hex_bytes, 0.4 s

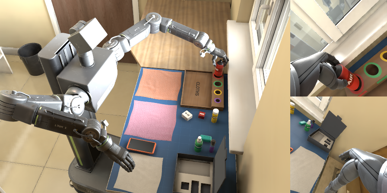R -140 1019 613, 0 100 0, 92 0 -38, 81, tips 13 -10 103, 18 89 104, 3 90 105, -11 90 102, -24 88 86. L 387 1127 1308, 17 99 -3, -97 17 17, 39, tips 13 -13 104, 18 -64 106, 3 -64 105, -11 -57 102, -23 -59 92. Base. Camera 1247, -3 72 69, 100 5 0

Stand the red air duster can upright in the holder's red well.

80080080080080080000080080080080080080080080080080080080080080080080B80986980A8267FAB33800800800800800800800800800800800800800800800800800800
